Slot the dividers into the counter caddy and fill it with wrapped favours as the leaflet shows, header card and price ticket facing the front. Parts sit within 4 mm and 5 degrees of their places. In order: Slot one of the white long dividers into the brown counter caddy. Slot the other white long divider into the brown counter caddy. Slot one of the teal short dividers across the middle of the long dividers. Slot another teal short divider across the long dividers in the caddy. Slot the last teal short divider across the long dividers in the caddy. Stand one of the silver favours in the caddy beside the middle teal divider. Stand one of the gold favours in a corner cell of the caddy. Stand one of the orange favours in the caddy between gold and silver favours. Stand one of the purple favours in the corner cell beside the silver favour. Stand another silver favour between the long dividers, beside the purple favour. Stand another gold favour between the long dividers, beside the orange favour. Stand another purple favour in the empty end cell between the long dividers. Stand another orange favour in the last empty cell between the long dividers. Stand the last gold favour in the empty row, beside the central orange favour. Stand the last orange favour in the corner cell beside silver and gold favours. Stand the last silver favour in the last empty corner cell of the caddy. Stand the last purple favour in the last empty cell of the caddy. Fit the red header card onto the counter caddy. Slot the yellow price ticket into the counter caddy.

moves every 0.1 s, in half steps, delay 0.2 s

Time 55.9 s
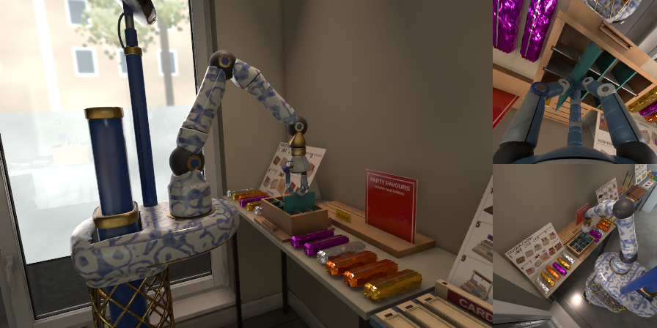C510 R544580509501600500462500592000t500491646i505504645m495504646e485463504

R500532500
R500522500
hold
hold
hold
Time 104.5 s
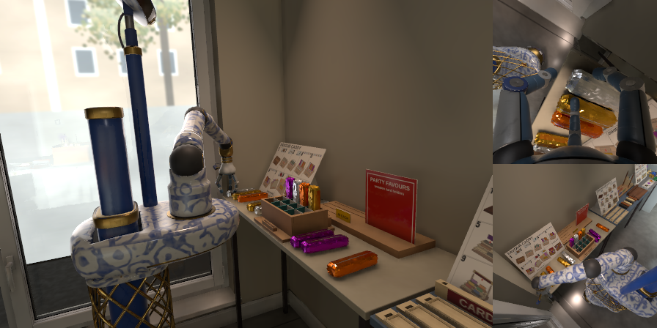C510 R471603631500600501593500537062t500461647i534519647m466519647e448505561

hold
R500500500
R500500500
Ri496498500m505497500
Ri497498501m504498501
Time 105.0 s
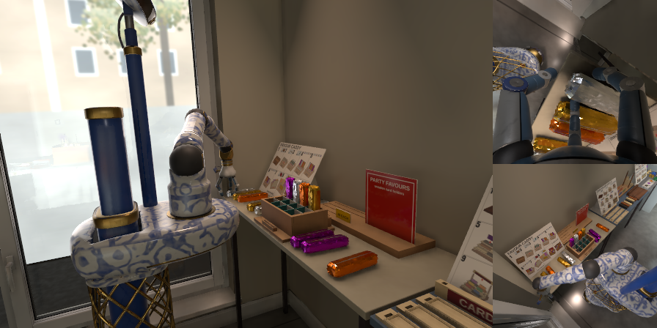C510 R471606631500600501593500537062t500461647i534519647m466519647e448506562

Ri497498501
Ri496498501m504497500
Ri495498500m505497499
Ri495497500m506497499
Ri494497499m506497499
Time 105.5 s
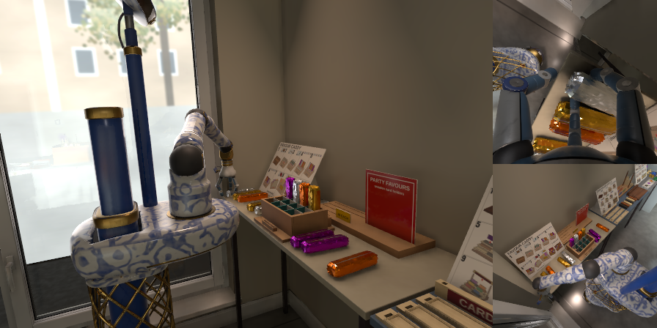C510 R471606631500600501593500537056t500461647i530517648m471516648e448506562

hold
Ri494499499m505499499
hold
hold
R500478500
R500452500
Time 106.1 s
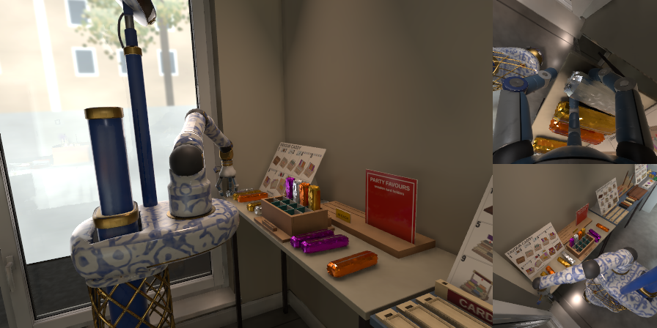C510 R471606631500600501593500537054t500461647i530516648m472515648e448506562

R499422498e490466485
R500402500
R500390500
R501386497
R504392489
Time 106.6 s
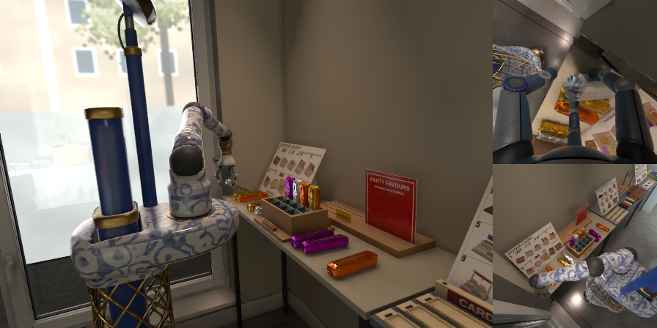C510 R471585631500600501593499537054t500461647i529516648m472515648e446496557

R510400480
R525424455
R537452433
R543474419
R544484417
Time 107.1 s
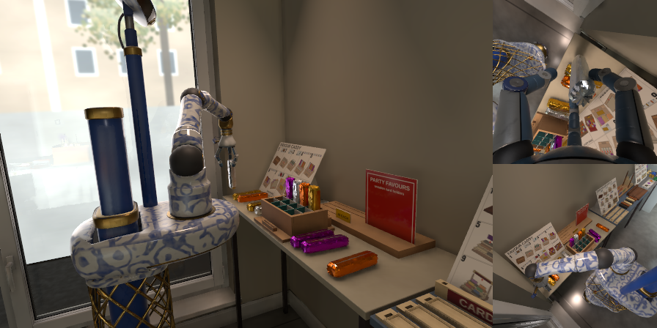C510 R476563622500600502593499537054t500461647i529516648m472515648e447482547

R544488417e503452452
R544488417
R544486417
R544486417
R544488417
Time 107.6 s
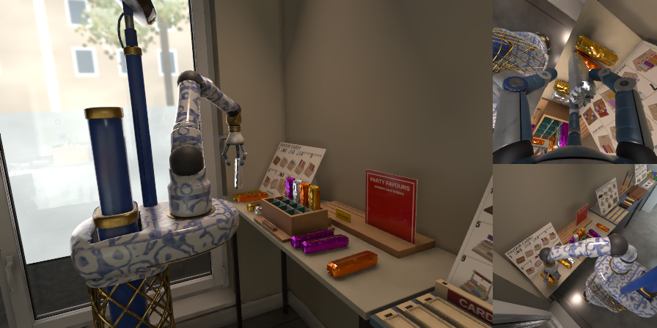C510 R487560601500600502593499537054t500461647i529516648m472515648e449469533

R544488417
R545486418
R545486418
R545486418
R544486417498498501500
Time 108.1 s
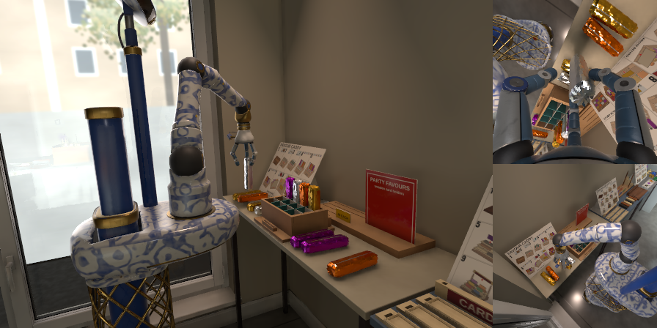C510 R499556579500600502593499537054t500461647i529516648m472515648e454461519

R542488417
R544488417
R543486419
R545486418
R545486418
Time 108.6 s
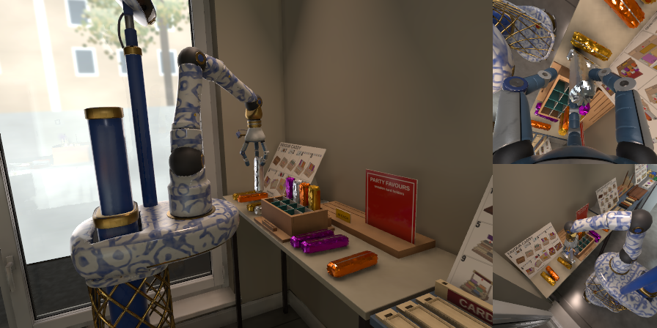C510 R510553558500600502593499538054t500461647i529516648m472515648e457456505

R541486420
R537488429
R532490442
R519494466
hold
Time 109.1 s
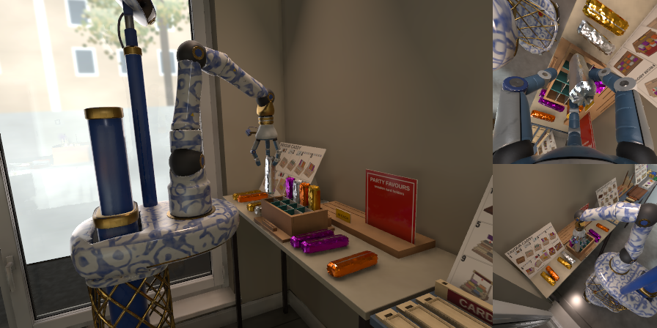C510 R521550539500600502593499538054t500461647i529516648m472515648e459454496

hold
hold
hold
R512502506
R525506510497500499500e507508541
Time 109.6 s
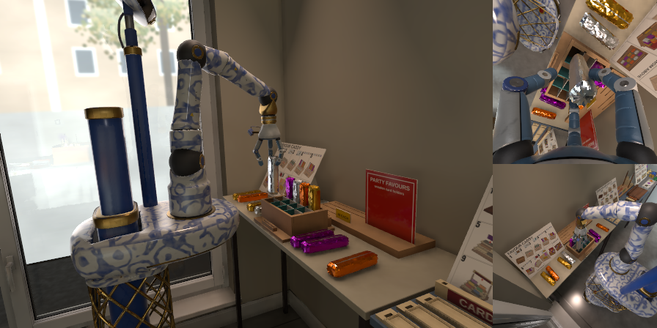C510 R521550537500600501593499538054t500461647i529516648m472515648e459454495

R531508514e508510549
R528508513
R529510510
R525516510
R516526506
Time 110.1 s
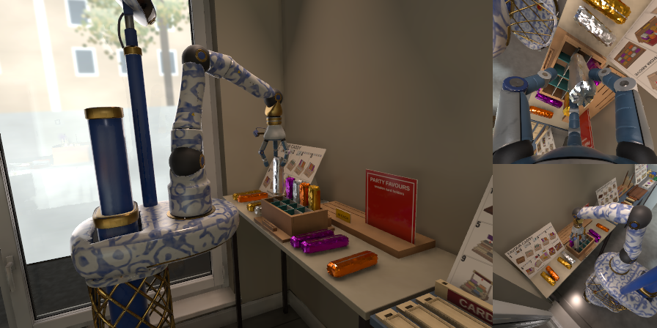C510 R528552540500600500593500538054t500461647i529516648m472515648e462456506

R505534502
R496544497502500495500
R492554497504500489500
R488560497506500486500
R487560495506500486500
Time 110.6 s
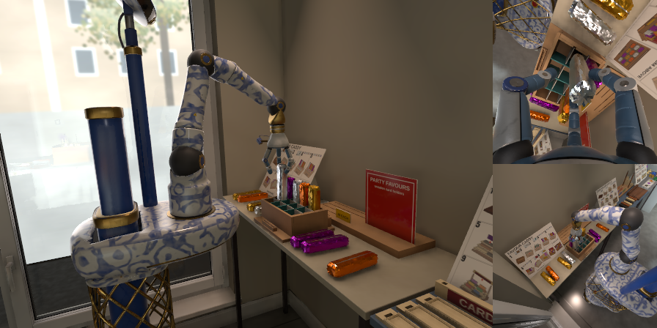C510 R530562540504600501593496538054t500461647i529516648m472515648e464458511

R492552497
R496540497
R500524500
hold
hold
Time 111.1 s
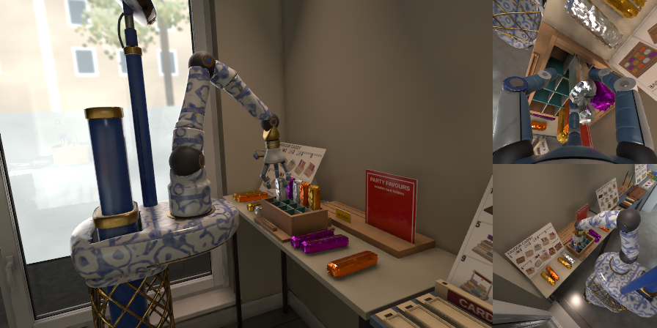C510 R528574540510599503592490537054t500461647i529516648m472515648e465460514

hold
Ri497500500m502500500
R497498499i499500500m501500500
R495500498t500499500i501500500m499501500
R495496498t500498500i501501500m499501500
R497478499t500497500i502501500m498501500
R500458500t500496500i503502499m498502499
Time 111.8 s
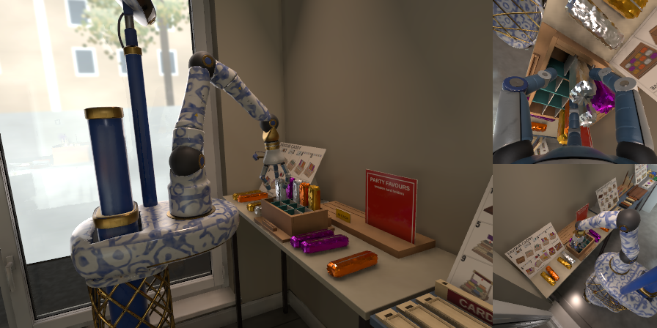C510 R528574540510599503592490537056t500460647i531516649m470516648e464459513

R497442504t500498500m497502499
R488440512t500501500i504503499m496503499
R466462534499502503500t500503500
R443492556498504505500t500503500i501502499e479502512
R435520567496504506500m500501500
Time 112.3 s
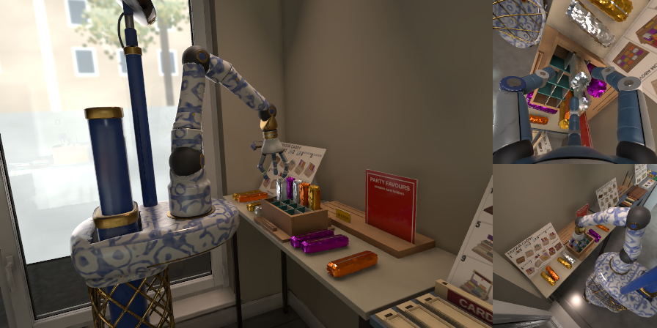C510 R524562543509599504592490537064t500459647i535519648m466518647e460456505

R434538565496504506500
R443554556499504507500t500501500i499500500
R449566551
R452572548500502504500
R451574546500502504500
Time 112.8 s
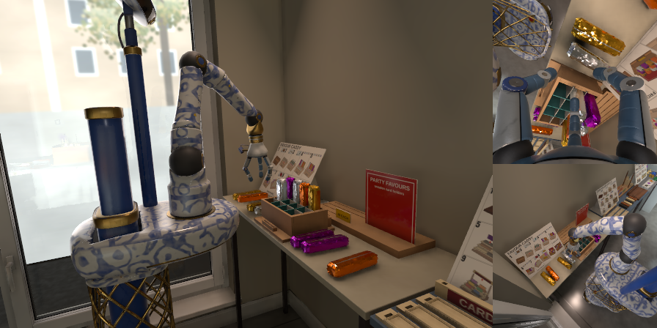C510 R508573559505600501594495534063t500461647i534520647m466519647e456460517

R454574547503502505500
R456574543503502505500
R470566530
R484552517501502502500
R494528505
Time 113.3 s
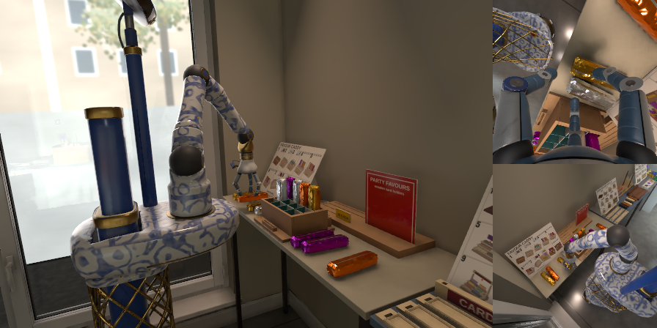C510 R497592570501600500595499532062t500461647i534520647m466519647e456469533

R498510501
hold
hold
hold
R503516501
R506532504e507520523
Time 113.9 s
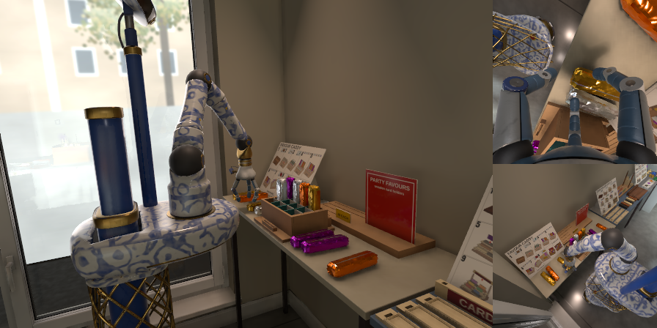C510 R496596571500600500595499531062t500461647i534520647m466519647e457471535

R503538507
R498532510
R494528510
R493524512
R495514509
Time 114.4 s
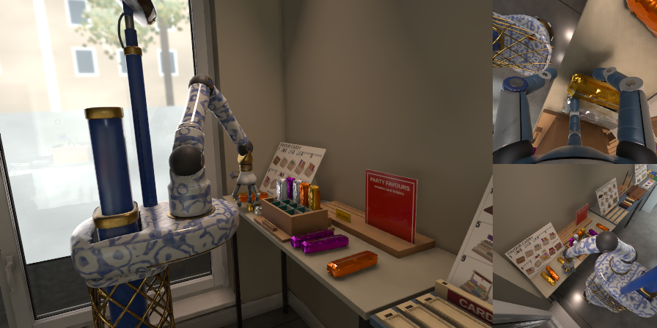C510 R496603572500600500595500531062t500461647i534520647m466519647e459476541

hold
hold
hold
hold
hold
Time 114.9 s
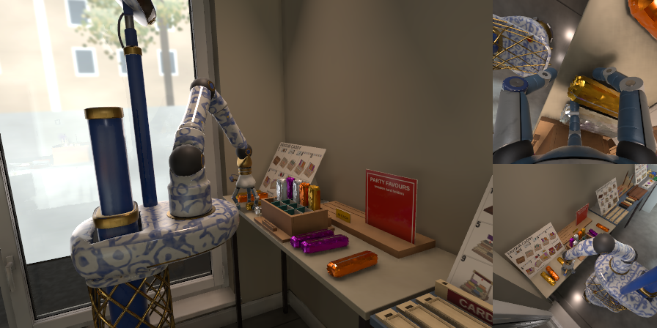C510 R495606574500600500595500531062t500461647i534520647m466519647e459477542

Ri497498501m504498501
hold
Ri496498500m504498500
Ri495497500m505497500
Ri495497500m505497500
Rm505497499
Ri495497499m506498499
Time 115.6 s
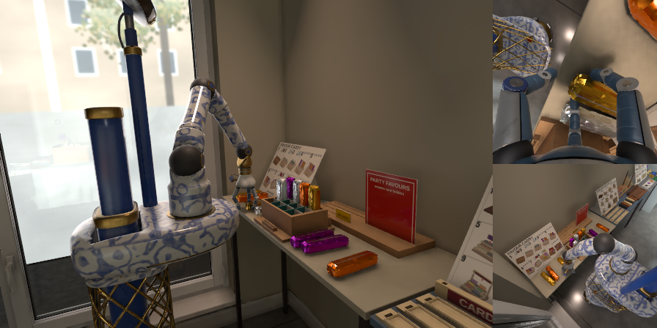C510 R496606574500600500595500531056t500461647i530517648m470516648e459477542

Ri495498499
hold
hold
R500476500
R500450500
R500422500
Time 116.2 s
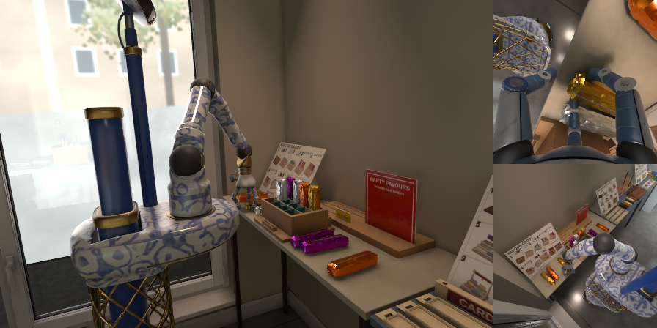C510 R495606574500600500595500531054t500461647i530516648m471515648e458476541

R500402500
R500390500
R502386499
R505388493
R512392479e489464432
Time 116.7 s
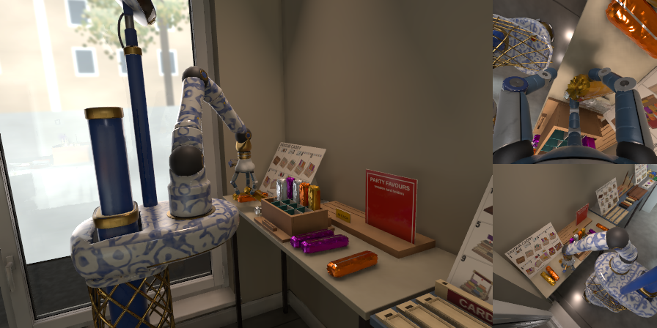C510 R495582574500600501595499532054t500461647i530515648m471515648e453465527

R523410451498498501500
R536430427
R543446410497498499500
R545454405497496499500
R545464405
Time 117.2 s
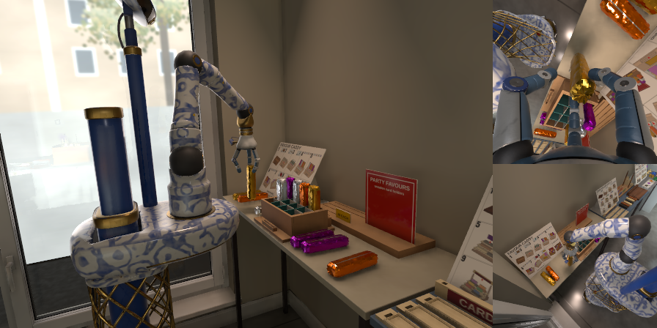C510 R501559562500600501595499532054t500461647i530515648m472515648e454456506

R544472408498498501500
R543482410498498501500
R543490410
R542494413497498499500
R540494412497496499500
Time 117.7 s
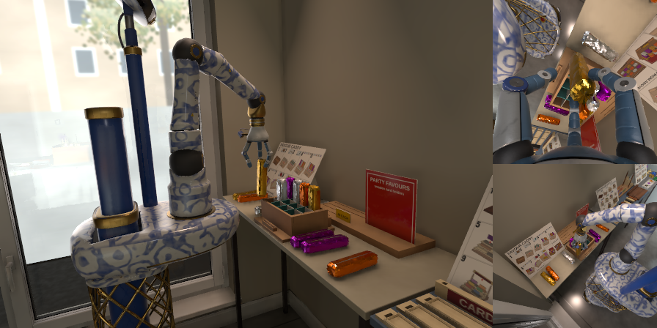C510 R513551538500600501594499535054t500461647i529515648m472515648e457453488

R540494412
R541496414
R539496424500498500500
R530496439e504500489
R518498463497498499500e504500494
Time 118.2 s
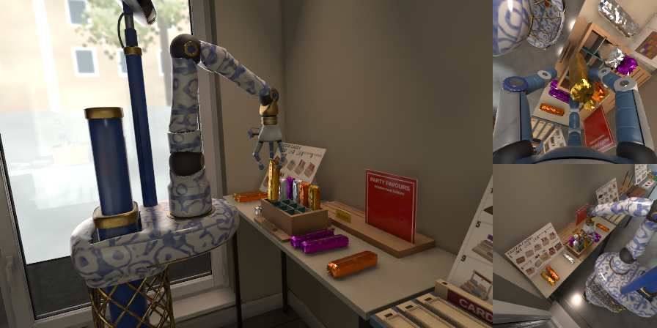C510 R523550516500600501593499537054t500461647i529515648m472515648e458453480

Re502500499
R502500499
hold
hold
hold
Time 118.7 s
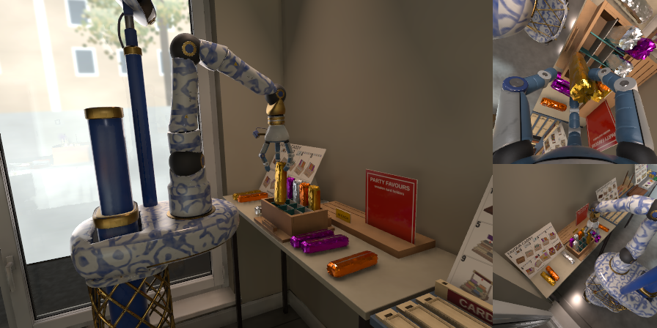C510 R526550509500600500592499538054t500461647i529515648m472515648e458453480

R513500505
R526500508
R532500511
R532500511
R530500512
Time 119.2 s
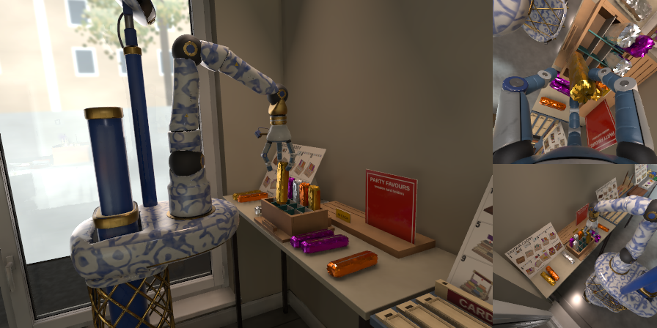C510 R530550510500600500592500538054t500461647i529515648m472515648e459453489

R530502512
R529502510
R531502509
R529506510
R524514508
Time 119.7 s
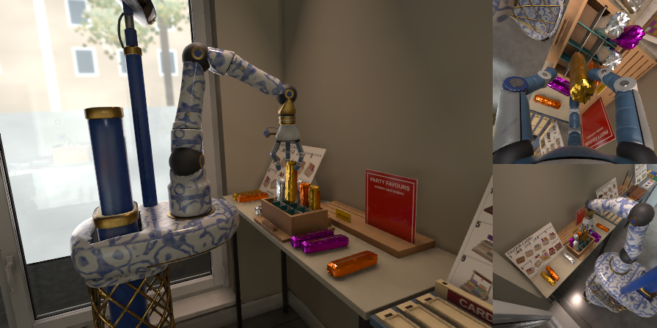C510 R538550513500600500592500538054t500461647i529515648m472515648e464456503

R514524506
R503534501501500497500e508510521
R492546497503500492500
R487554495506500484500
R484558494507500481500
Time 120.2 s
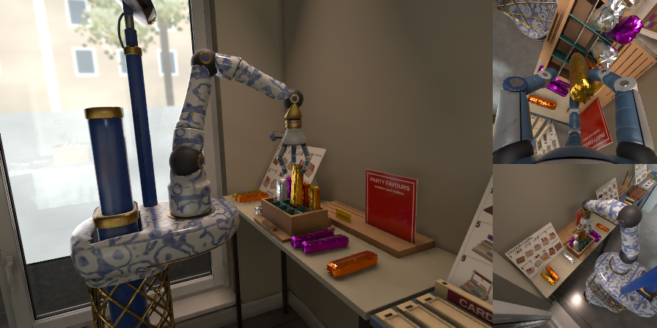C510 R542556515501600500592499538054t500461647i529515648m472515648e467459510

R484558494507500483500
R490550498
R496538497
R500522500
R500508500
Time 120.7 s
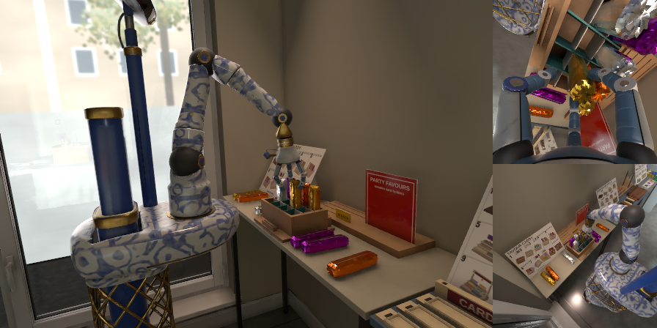C510 R539571514513599505592486538054t500461647i530515648m472515648e468458509

hold
hold
Ri496500499m504500499
R497498499i499500500m501500500
Rt500499500i501500500m499500500
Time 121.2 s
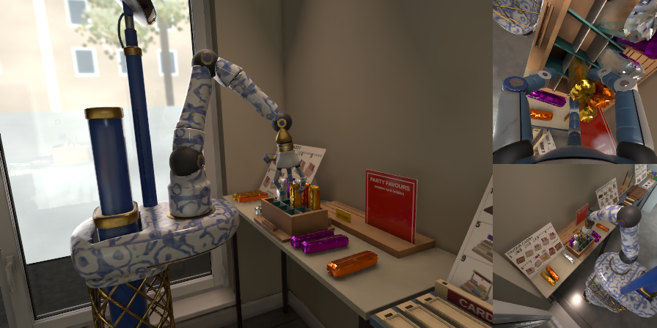C510 R539573514513599505592486538054t500461647i530515648m472515648e468459509

R496496497t500498500i501501500m499501500
R497482499t500497500i502501500m498501500
R497464499t500497500i502502500m498502500
R494450492t500497500i503502500m497502500
R490442480t500499500i504504499m495504499
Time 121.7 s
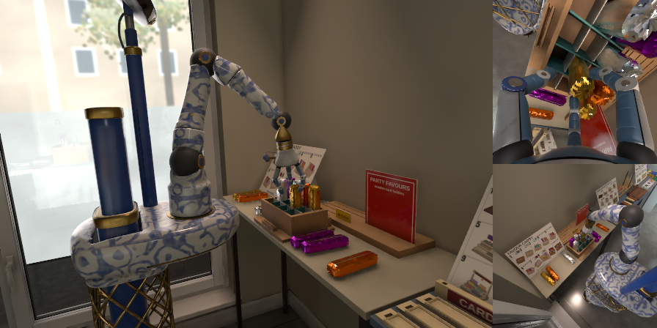C510 R538569514513599505592486538059t500458647i532516648m469516648e466457506

R484440468t500502500i502503499m497503499
R481444460t500504500i501502499
R484454463m500501499
R488462470i499500499e491502398
R494476483
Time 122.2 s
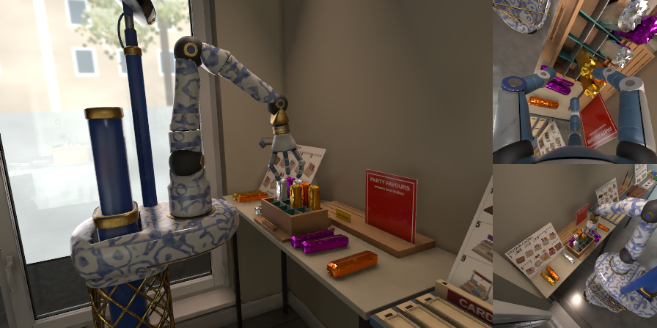C510 R534555506513599506591486538063t500460647i535519647m466520647e458453481

R497492493
R500500500
hold
hold
R502498499
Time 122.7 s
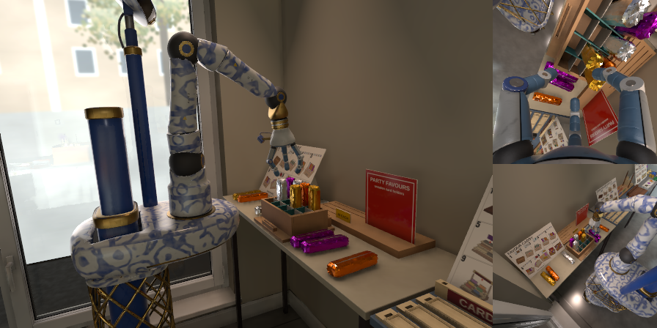C510 R534552504513599505592486538062t500461647i534519646m466520647e458454473

R505498496499500498500
R508496489498500496500e496498511
R514496482496498495500e495498522
R520496477494498496500e497498530
R522496472492498497500e500498533
R526498465492498497500e505498538
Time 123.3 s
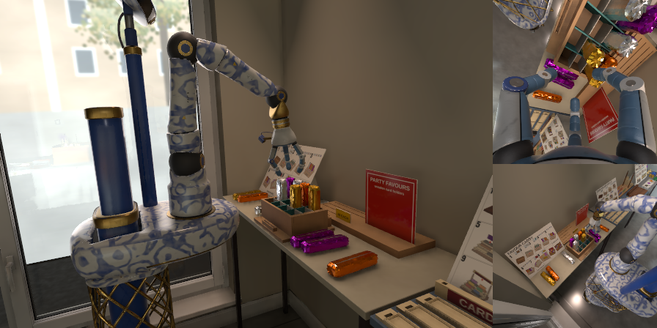C510 R536551501515599503591485539062t500461647i534519646m466520647e457453477

R528504462490498498500
R528512457488498499500
R528518453489498501500e531504536
R528526447493496503500e541508529
R526534443495498507500e551510522
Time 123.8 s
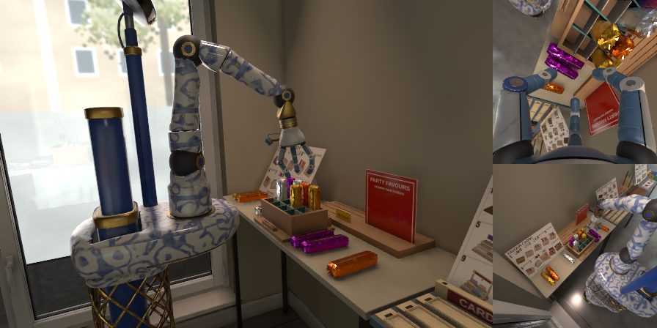C510 R543552491516599495590487542062t500461647i534519646m466520647e461453487

R522540445495498509500e555512513
R519544442498498510500e557514503
R514548442502498508500e557516495
R511548446503498507500e555516485
R507546450506498508500e550516476
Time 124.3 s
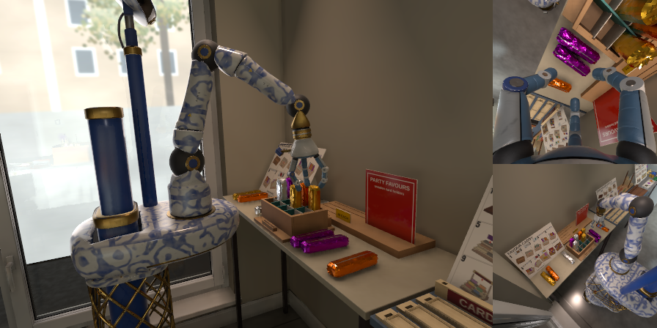C510 R549562476509599492590495544062t500461647i534519646m466520647e476457490

R505542455508498507500e543516470
R502538463509500505500e534516470
R500532469508500503500e527512474
R500524478505500502500e518510478
R499516485503500501500e512506483
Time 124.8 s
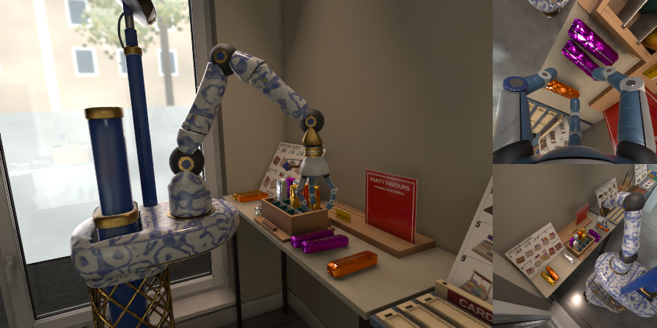C510 R550574465502600499589498545062t500461647i534519646m466520647e488461483

R498508492
hold
hold
R489512501
R478528500
